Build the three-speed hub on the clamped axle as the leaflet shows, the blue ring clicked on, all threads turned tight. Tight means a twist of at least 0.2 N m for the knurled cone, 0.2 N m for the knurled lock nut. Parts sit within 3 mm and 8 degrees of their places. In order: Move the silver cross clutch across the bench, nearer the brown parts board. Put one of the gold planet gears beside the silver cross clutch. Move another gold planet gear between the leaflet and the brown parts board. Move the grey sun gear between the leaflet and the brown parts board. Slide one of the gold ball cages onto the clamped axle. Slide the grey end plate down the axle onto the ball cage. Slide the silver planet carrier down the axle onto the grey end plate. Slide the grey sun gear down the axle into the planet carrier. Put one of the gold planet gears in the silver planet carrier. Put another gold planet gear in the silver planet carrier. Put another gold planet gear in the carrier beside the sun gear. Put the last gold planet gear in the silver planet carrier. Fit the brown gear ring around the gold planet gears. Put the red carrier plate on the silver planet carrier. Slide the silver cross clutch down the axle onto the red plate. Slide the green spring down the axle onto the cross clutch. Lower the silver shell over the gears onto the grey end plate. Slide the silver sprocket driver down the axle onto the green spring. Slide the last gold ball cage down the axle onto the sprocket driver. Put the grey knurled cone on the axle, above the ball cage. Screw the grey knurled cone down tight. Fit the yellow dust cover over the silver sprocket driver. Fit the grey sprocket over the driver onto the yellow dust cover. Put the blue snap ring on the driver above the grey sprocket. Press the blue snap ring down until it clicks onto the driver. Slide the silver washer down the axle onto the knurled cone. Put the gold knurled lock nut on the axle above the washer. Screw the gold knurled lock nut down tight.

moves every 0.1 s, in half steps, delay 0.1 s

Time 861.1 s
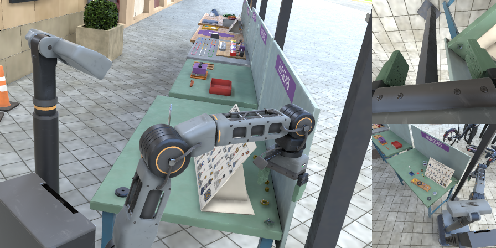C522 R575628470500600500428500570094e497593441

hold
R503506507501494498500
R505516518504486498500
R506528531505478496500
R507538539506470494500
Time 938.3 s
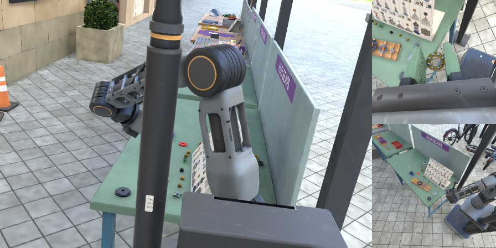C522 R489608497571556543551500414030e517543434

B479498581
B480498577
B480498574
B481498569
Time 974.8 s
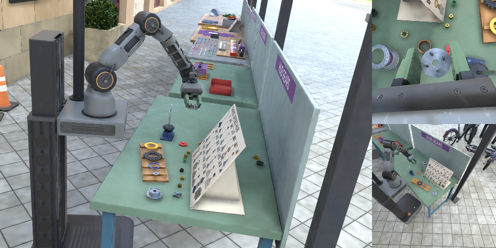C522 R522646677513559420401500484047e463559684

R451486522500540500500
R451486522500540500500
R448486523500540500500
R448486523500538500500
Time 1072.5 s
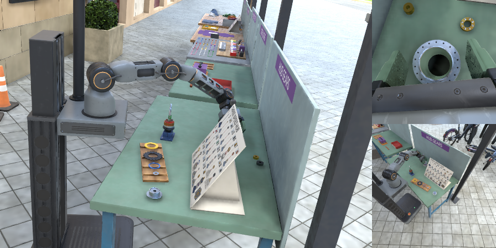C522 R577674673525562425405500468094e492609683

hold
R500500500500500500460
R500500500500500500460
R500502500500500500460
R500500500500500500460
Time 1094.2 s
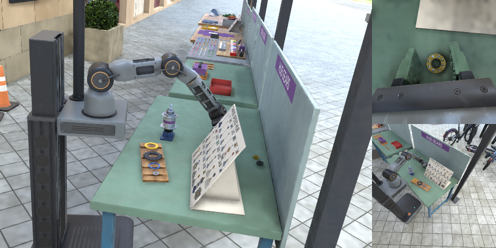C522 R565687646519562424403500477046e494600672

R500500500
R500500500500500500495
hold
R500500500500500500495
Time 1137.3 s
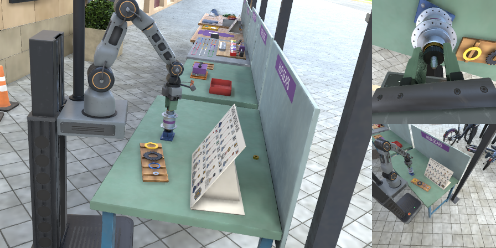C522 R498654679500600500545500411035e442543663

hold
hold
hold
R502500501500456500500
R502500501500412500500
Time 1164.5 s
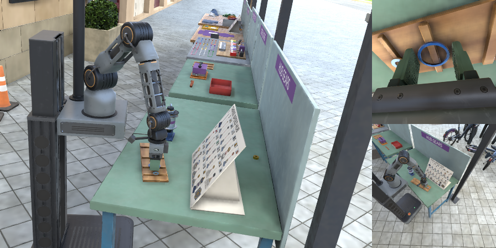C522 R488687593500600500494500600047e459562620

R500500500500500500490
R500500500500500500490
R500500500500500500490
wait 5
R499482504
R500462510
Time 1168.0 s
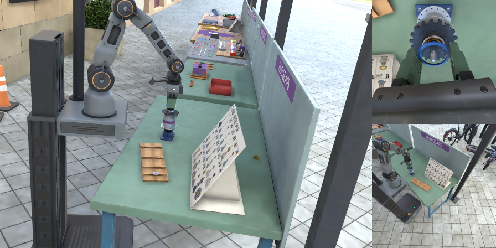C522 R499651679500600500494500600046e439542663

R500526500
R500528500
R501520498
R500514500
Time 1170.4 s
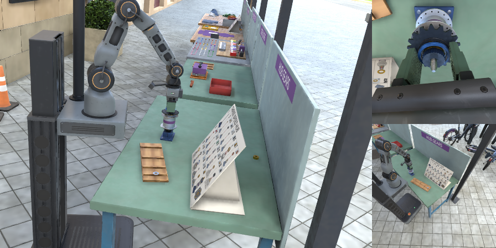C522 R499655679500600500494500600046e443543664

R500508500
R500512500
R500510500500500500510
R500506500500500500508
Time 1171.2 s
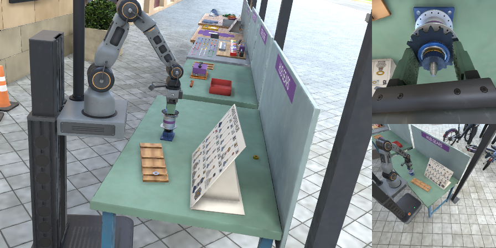C522 R499657679500600500494500600054e444544664

hold
R500496500
R500492500
R500492500
hold
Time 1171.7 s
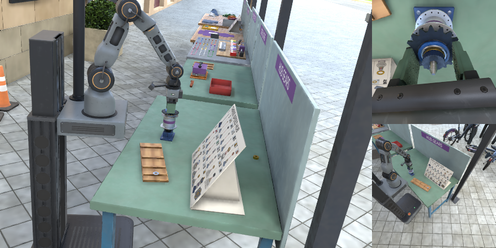C522 R499656679500600500494500600054e443543664

hold
hold
R501498498
R501496498500500500488
R500496500
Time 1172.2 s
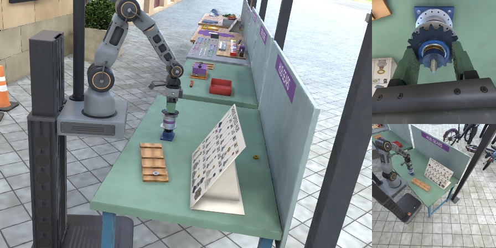C522 R499656679500600500494500600054e443543664

hold
hold
hold
R500504500
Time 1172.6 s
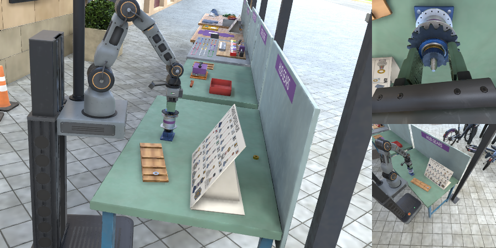C522 R499656679500600500494500600042e443543664

R500508500
R500512500
R500516500
R500522500
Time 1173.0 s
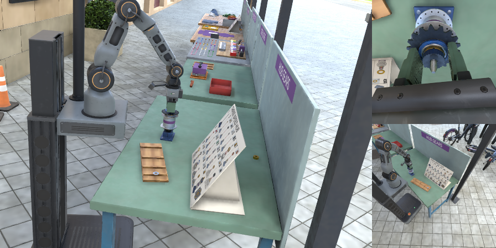C522 R499656679501600500494500600042e444543664

R500528500
R500532500
R500536500
hold
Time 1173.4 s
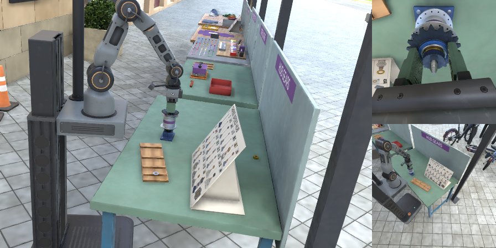C522 R499657679501600500494500600042e444544664

hold
R500524500
R500514500
R500506500
R500500500
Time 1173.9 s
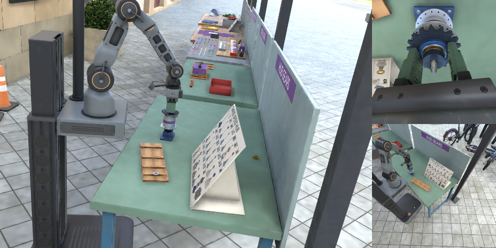C522 R499656679500600500494500600042e444544664

R500496500
R500492500500500500512
hold
hold
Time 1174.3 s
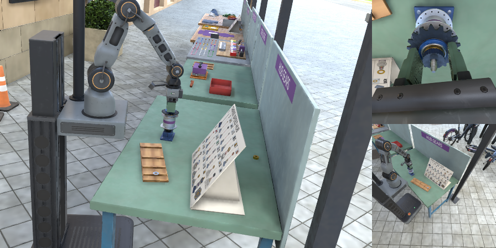C522 R499655679500600500494500600042e443543664

R500500500
hold
hold
hold
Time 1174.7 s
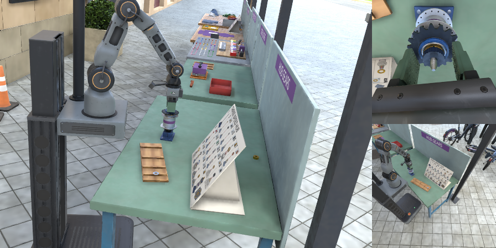C522 R499655679500600500494500600054e443543664

R500504500
R500508500
R500508500
R500506500
R500504500
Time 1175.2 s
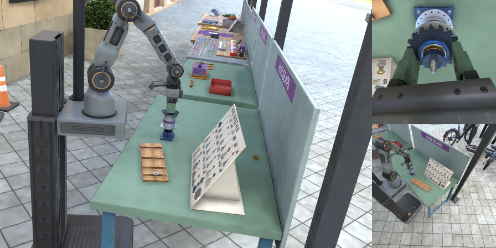C522 R499657679500600500494500600054e444544664

hold
hold
R500500500500500500460
R500500500500500500460
R500500500500500500460
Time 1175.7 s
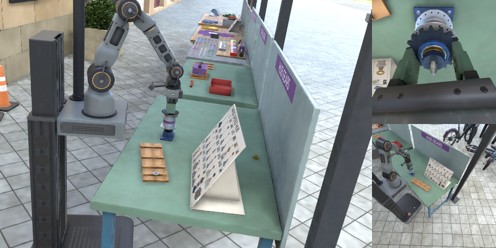C522 R499657679500600500494500600054e444544664

hold
R500500500500500500460
R500500500500500500490
R500500500500500500490
R500500500500500500490
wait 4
R500498500
R500496500
hold
hold
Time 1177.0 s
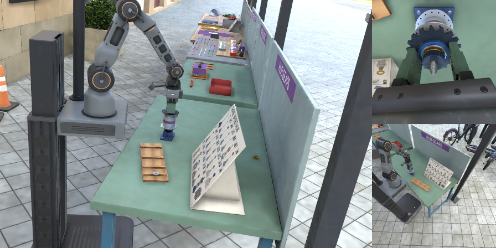C522 R499657679500600500494500600046e444544664

R500496500500500500511
hold
hold
hold
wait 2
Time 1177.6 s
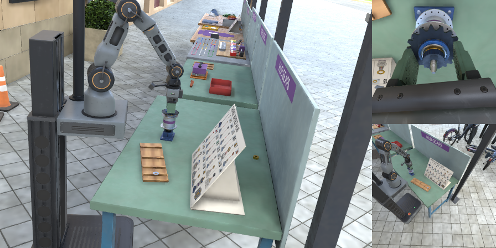C522 R499656679500600500494500600057e444543664

R500490500
R500472500
R499450494501500498475
R499432487
R495438461500498500500
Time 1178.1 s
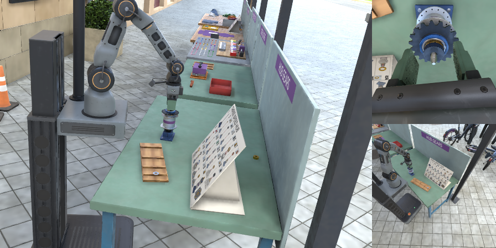C522 R499649679501600500494500600057e436541662

R493464425499496502500
R490496397501496503500
R490516390500496500500
R490530390500494500500
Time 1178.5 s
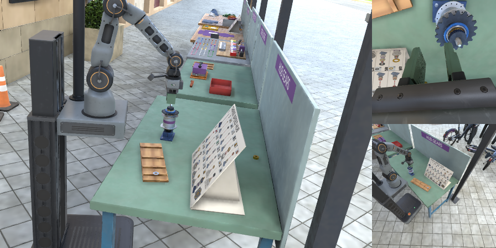C522 R497643662500600501491499600032e431540657

R491538392
R491542392499494502500
R490544394497494501500
R490546394498494499500
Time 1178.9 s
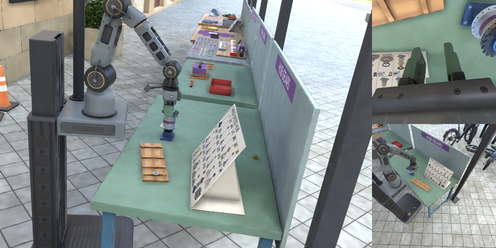C522 R496650640500600501487499599032e437542652

R490548394498494499500
R490548394497494501500
R491548395497494501500
R491548395500494500500
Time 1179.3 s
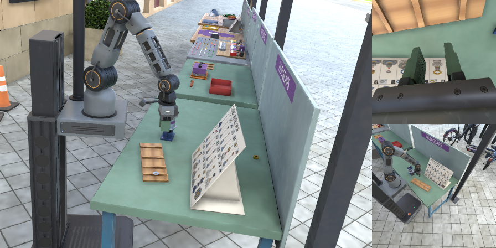C522 R494660618500600501483499599032e446546642

R491550395500494500500
R490552397498494499500
R492554398497494501500
R492554405
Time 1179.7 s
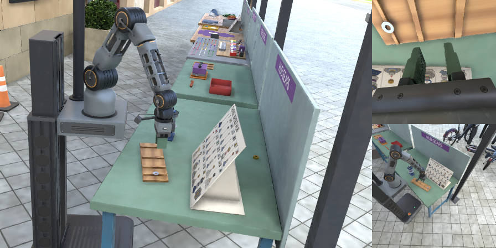C522 R492670597500600501479499598032e453554627

R492554415500496500500
R493548435
R498538457498498499500
R499526477
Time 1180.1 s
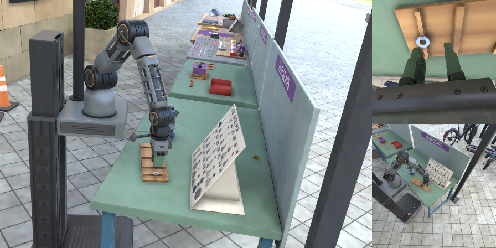C522 R491680581500600501477499597032e456562616

hold
hold
hold
hold
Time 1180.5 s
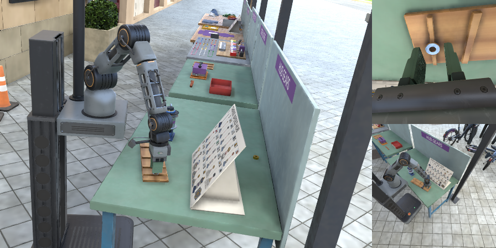C522 R491683579500600500477500597032e457564615

R501512498499500502500
R502522497
R502524497
R501520498
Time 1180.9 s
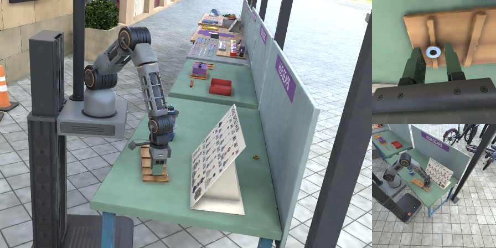C522 R491686578500600500477500597032e458566614

hold
R500504500
hold
R500500500500500500495
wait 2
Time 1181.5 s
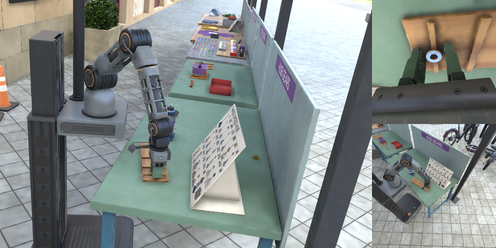C522 R491687578500600500477500597032e459567613

R500500500500500500495
hold
R500500500500500500495
hold
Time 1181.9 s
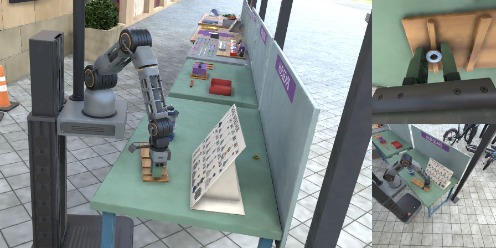C522 R491688578500600500477500597023e459567613

R500500500500500500495
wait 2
R500482507500498500500
R502464518500496500500
R504448541500488500500
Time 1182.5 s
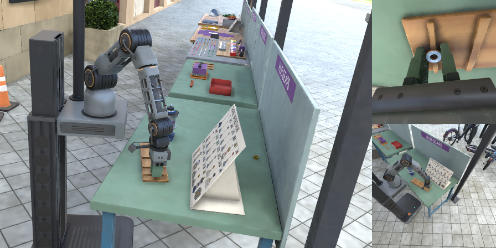C522 R491685579500600500476500597023e458564615

R506444562500480500500
R507442582500474500500
R507444594500468500500
R506446601502464501500
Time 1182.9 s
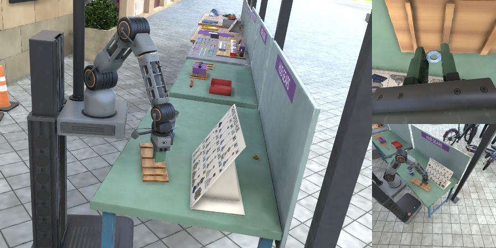C522 R492673593500600499461501592023e453554628

R508450602502462501500
R508454602502460501500
R508458602500460500500
R508460602503460499500
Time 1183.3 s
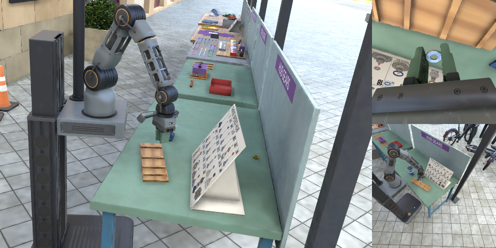C522 R494663614500600499437501578023e447546642

R509462600503460499500
R509462598502460501500
R509462598500460500500
R509464600502460501500
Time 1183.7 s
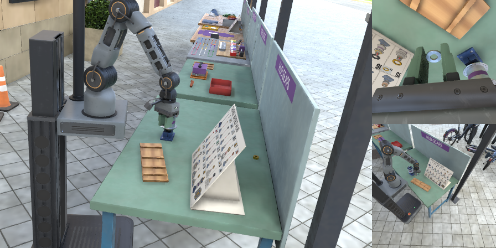C522 R495655635500600499418500557023e439542652

R510464603502462501500
R510466606503462499500
R509466608503462499500
R510470610502462501500
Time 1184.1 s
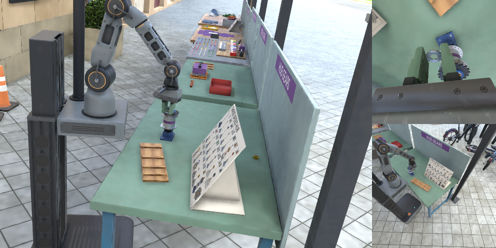C522 R496648657500600499405500532023e433540658

R513476610500464500500
R511488602500470500500
R508498588502476501500
R506510562503482499500
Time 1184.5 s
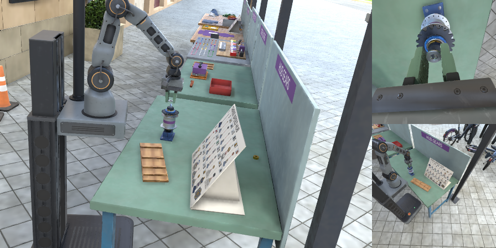C522 R498644678500600499400500509023e434541662

R507518536503490499500
R504514515
hold
hold
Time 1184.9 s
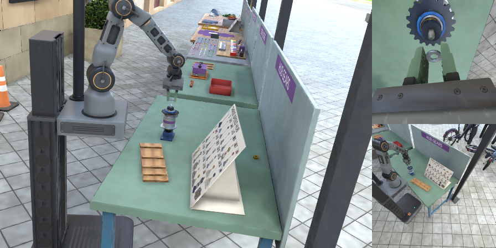C522 R499646685500600500400500503023e437542664

hold
R500502483
R497504469
R497510469
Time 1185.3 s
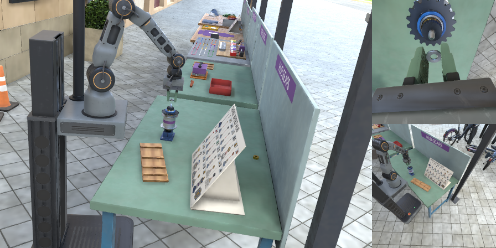C522 R499646683500600500400500503023e437541663

R499514480500498500500
R500518490
R498520496
R498522499
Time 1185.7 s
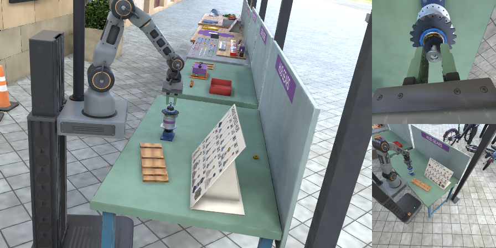C522 R498649679500600500400500502023e439542663

R500520500
hold
R500504500
hold
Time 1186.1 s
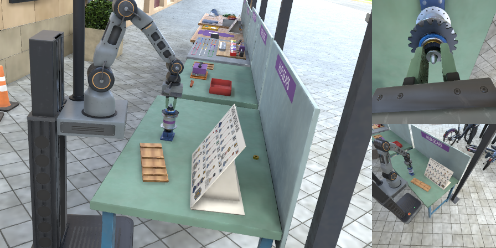C522 R498652679500600500400500502023e440542663

hold
R500504500499500502511
hold
hold
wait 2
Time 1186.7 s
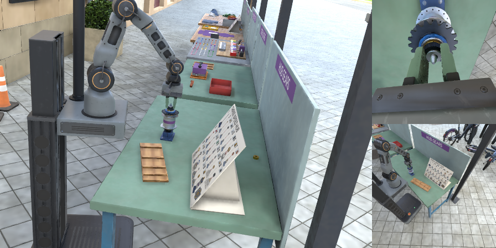C522 R498652679500600500400500502030e440542663

hold
R503494499
R503476499
R516462501498498499506
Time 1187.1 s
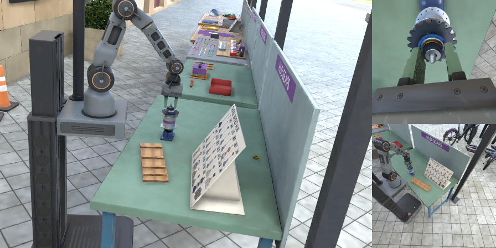C522 R498651679500600500400500502034e439542663

R539460503494494498500
R568472503487486501500
R592488500483482500500
R603506490479478498500
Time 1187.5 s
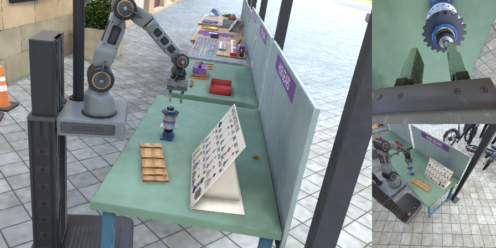C522 R508644680500600494400500495040e445544665

R604518479478476497500
R603526469476474496500
R601530462477474494500
R597534460476472493500
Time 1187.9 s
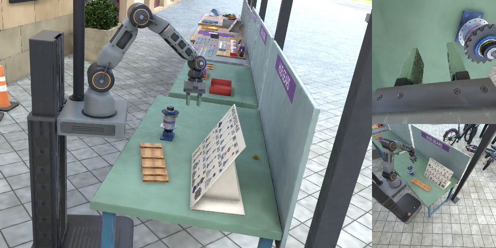C522 R530648675504597478403499478040e462553668

R596534459475472490500
R594534457475472490500
R592534456476472489500
R591536455477472487500
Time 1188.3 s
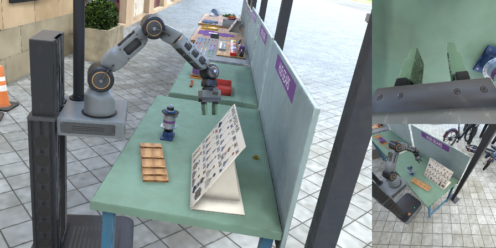C522 R550655667515592464409499459040e474564669

R591536455477472487500
R592536454478472485500
R594538455480472484500
R594540455480472484500
